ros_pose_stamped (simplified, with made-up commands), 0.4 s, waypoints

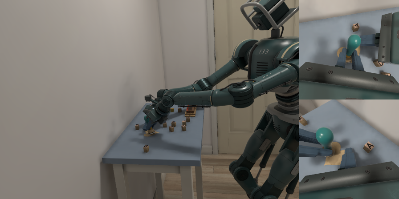R 702 -32 16, 60 45 -66, 65 -76 7, 0. L 681 18 41, 44 -49 -75, -75 -66 -1, 17. Base. Camera 770 1172 503, -8 -96 -27, -99 11 -10
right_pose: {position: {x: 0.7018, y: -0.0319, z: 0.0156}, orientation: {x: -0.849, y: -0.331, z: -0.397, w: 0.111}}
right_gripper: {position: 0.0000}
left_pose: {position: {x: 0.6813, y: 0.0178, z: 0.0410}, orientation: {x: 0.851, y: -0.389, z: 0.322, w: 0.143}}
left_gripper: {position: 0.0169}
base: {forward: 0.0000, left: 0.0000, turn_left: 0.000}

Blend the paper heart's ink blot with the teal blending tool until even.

right_pose: {position: {x: 0.7012, y: -0.0328, z: 0.0077}, orientation: {x: -0.852, y: -0.332, z: -0.389, w: 0.109}}
left_pose: {position: {x: 0.6721, y: 0.0146, z: 0.0391}, orientation: {x: 0.853, y: -0.388, z: 0.321, w: 0.140}}
left_gripper: {position: 0.0007}
base: {forward: 0.0000, left: 0.0000, turn_left: 0.001}
